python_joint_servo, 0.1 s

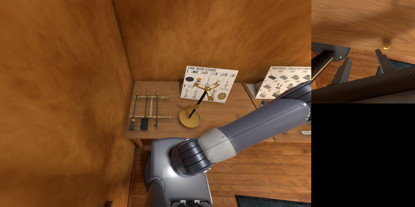R joints 68 58 63 0 66 -91, 262 -503 176, -4 10 -99, 38 -92 -11, 55. Torso joints 583. Base. Head 0 57. Camera 10 151 835, 54 0 -84, 0 -100 0
arm.servo_j([1.189, 1.014, 1.095, 0.002, 1.145, -1.583])
arm.gripper.move(0.055)
torso.move(0.583)
base.move(0.000, 0.000, 0.000)
head.move(-0.002, 1.000)

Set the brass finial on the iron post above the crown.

arm.servo_j([1.238, 1.138, 0.977, 0.000, 1.078, -1.621])
